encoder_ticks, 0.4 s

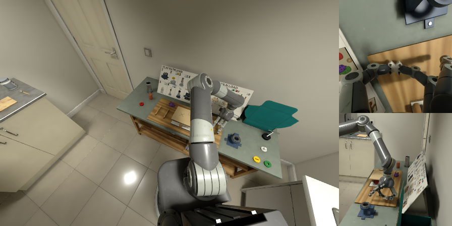R joints 7 70 -54 94 49 66 128, 474 -397 52, -2 3 -100, -62 79 3, 23, tips 0 -26 158, 30 116 164, 0 20 160, -30 119 162. Torso joints 845. Base. Camera 13 144 906, 60 -10 -80, -17 -99 0
2128,2842,1436,3114,2601,2801,3500,23,0,-26,158,30,116,164,0,20,160,-30,119,162,845,0,0,2048

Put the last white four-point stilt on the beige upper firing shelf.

2127,2838,1434,3113,2594,2807,3502,19,0,-24,157,30,115,164,0,18,159,-30,119,162,845,0,0,2048
